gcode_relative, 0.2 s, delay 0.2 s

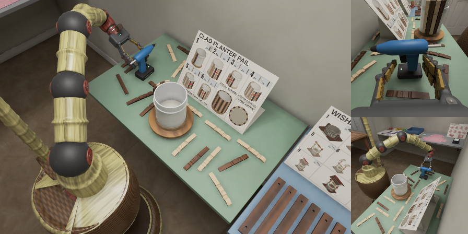R 587 320 94, 8 -86 -50, -100 -9 0, 80. Base. Camera 23 -472 1001, 40 38 -83, 69 -72 0

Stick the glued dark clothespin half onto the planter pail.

G91 G1 X-26.2 Y14.0 Z7.3 A4.8 B0.6 C-1.9 S39.7
